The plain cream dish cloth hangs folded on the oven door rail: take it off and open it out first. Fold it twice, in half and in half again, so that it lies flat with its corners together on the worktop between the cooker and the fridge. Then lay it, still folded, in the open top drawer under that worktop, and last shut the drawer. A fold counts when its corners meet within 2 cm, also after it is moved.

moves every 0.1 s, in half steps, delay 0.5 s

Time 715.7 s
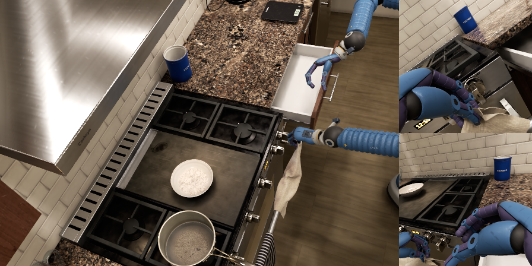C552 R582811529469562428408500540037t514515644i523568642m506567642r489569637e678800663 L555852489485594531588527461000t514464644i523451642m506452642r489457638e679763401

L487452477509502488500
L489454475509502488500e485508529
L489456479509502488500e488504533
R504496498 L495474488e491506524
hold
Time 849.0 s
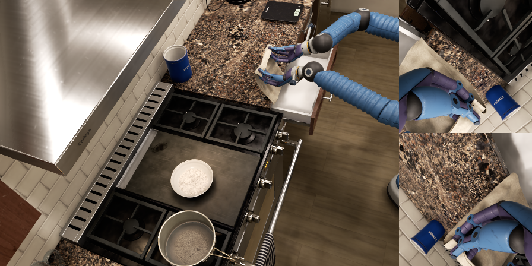C552 R537801588404479519482597515000t514536644i525546643m506548644r490543638e664832657 L522803555414477545521403491000t514464643i524451643m507450643r489456638e665795450

R502494500500500502500
R504494498
hold
hold
L504496498
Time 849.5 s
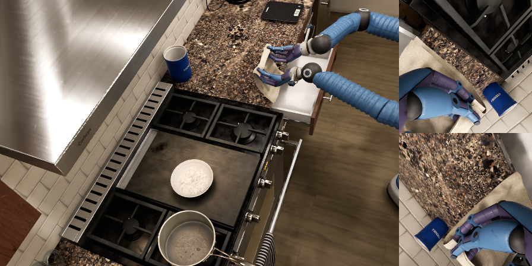C552 R536801589405476518478596516000t514536644i525546643m506548644r490543638e664832657 L520802555414474545524403489000t514464643i524451643m507451643r489456639e665796451

hold
hold
hold
hold
hold
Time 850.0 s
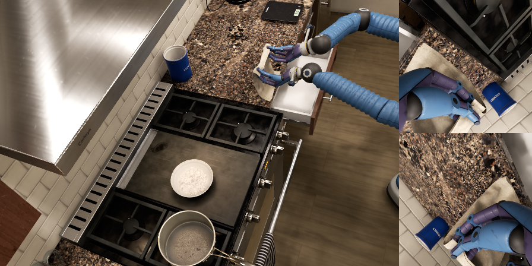C552 R535801589405475518478596516000t514536644i525546643m506548644r490543638e664832657 L520802555414474545524404490000t514464643i524451643m507450643r489456638e665796451

hold
R500508500 L504508498502500502500
R496520502502500502500 L502520498
R494528504 L502526498502500502500
R494528504500500502500 L502524498
R496526502500500502500 L502524498500500502500
R498528502 L502526498500500502500
R498532502500500502500 L504530498e497544518
